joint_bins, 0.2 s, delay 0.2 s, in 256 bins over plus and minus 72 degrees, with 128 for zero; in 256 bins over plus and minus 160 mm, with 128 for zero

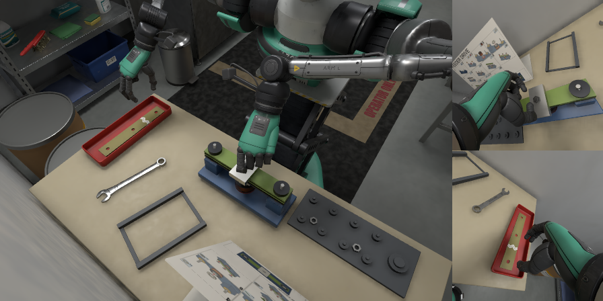R joints 116 103 -105 140 -118 71 -127, 402 -339 953, -1 1 -100, 98 -20 -1, 54, tips 15 12 125, 24 81 125, 7 81 125, -10 40 66, -22 39 60. L joints 135 38 -117 128 73 -77 104, 444 84 985, 0 1 -100, -97 -22 0, 16, tips 18 -25 107, 17 -69 108, 6 -43 70, -10 -40 60, -22 -40 55. Torso joints 224. Base. Camera 772 282 1542, -46 -38 -80, -60 80 -3

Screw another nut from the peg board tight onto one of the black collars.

128 128 128 128 128 128 128 143 128 128 128 128 128 128 128 128 128 128 128 128 128 128 128 131 147 124 134 124 128 116 42 128 128 128 128 128 128 128 128 128 128 128 129 128 128 128 128 128 128 128
